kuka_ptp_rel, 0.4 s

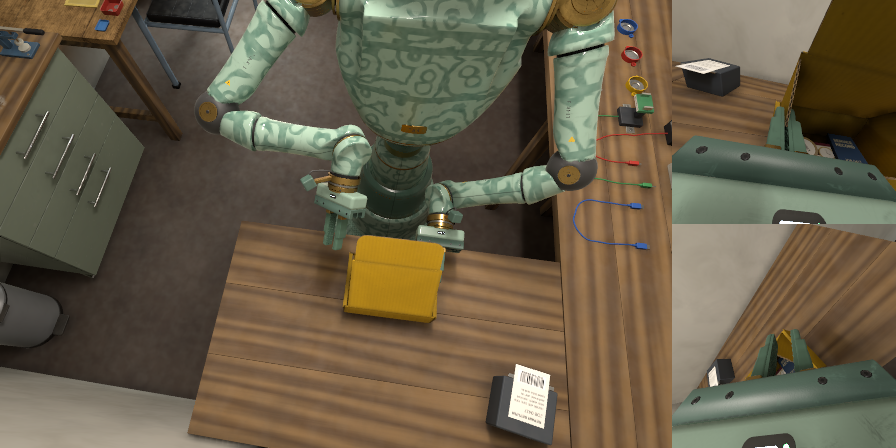R joints 54 41 -87 128 39 -112 -16, 438 -156 1066, 77 -8 -63, -46 -76 -46, 20. L joints 50 20 -118 87 -7 -108 -22, 461 93 955, 100 -3 -9, -3 -100 -2, 2. Torso joints 489. Base. Camera 719 -90 1893, -36 -7 -93, -13 99 -3

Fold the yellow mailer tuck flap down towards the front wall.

R: PTP_REL {A1 6.63, A2 -4.73, A3 12.81, A4 -3.16, A5 27.76, A6 -7.51, A7 6.26}
R: GRIP(60.2)
L: GRIP(0.0)
